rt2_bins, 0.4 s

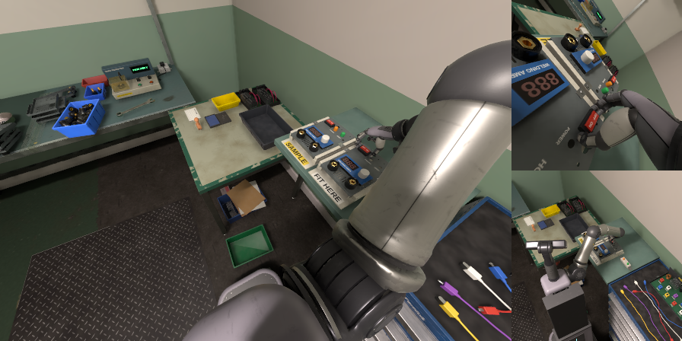R 320 -562 57, 0 -1 -100, 100 6 0, 40, tips 13 11 104, 20 63 105, 6 63 105, -9 36 47. Base. Head -26 54. Camera 116 -35 503, 53 -25 -81, -44 -90 0

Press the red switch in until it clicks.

0 128 128 135 128 128 128 110 127 128 128 128 130 128 128 131 128 128 127 132 128 128 128 128 128
